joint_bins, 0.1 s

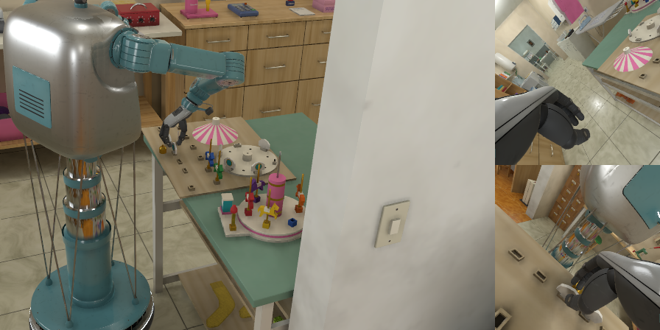R joints 80 30 -118 92 118 -59 -105, 316 -129 58, 0 0 -100, -87 49 0, 20, tips 15 30 124, 21 65 125, 4 64 125. L joints 54 56 -51 100 70 -58 -1, 527 270 219, 4 0 -100, -81 58 -3, 18, tips 15 -30 124, 21 -63 125, 4 -63 125. Torso joints 390. Base. Camera -1093 -1451 1084, 71 50 -50, 61 -79 7

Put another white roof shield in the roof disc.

127 128 128 127 128 128 127 53 128 128 128 128 128 128 128 128 128 128 128 128 128 128 128 128 49 128 128 128 128 128 128 128 128 128 128 128 128 128
